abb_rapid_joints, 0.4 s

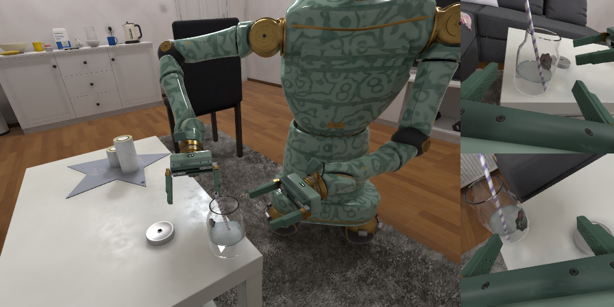R joints 42 88 -59 115 -53 -20 -43, 573 -391 559, 81 28 -51, 33 -95 0, 110. L joints 45 -6 -51 78 53 -15 141, 584 -212 550, 51 -85 -14, -86 -51 0, 110. Torso joints 14. Camera 1059 -164 944, -86 -22 -46, -21 97 -6
T_ROB_R: MoveAbsJ [41.7,88.1,-59.1,115.2,-53.2,-20.4,-43.2], vmax, fine, tool0;
T_ROB_R: g_MoveTo 110.0;
T_ROB_L: MoveAbsJ [44.6,-6.1,-50.6,77.5,53.2,-14.6,140.8], vmax, fine, tool0;
T_ROB_L: g_MoveTo 109.7;
Set_torso [13.6];

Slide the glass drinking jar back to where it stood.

T_ROB_R: MoveAbsJ [39.2,81.4,-60.7,110.2,-96.4,-29.9,-6.7], vmax, fine, tool0;
T_ROB_L: g_MoveTo 110.0;
